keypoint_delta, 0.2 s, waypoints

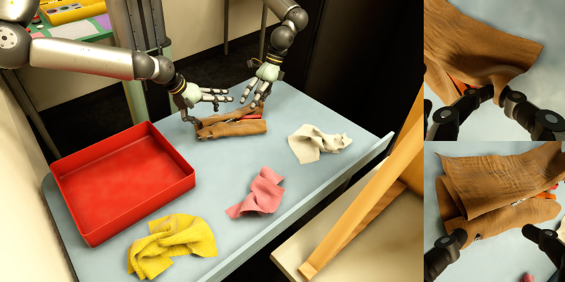R -32 629 760, 51 85 16, 81 -53 24, 59, tips 0 -39 145, 23 101 131, 0 38 147, -23 102 130. L 164 663 874, -29 91 -31, 62 42 66, 0, tips 0 10 146, 23 -78 145, 0 -6 148, -23 -78 145. Base. Camera 714, -1 70 71, 100 2 0

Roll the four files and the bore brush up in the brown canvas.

R502532505497503499504498501t500499500i500503497m500499500r500501499 L501500500498500500498500500t500476487i500499500m500535477r500499500 B500500500
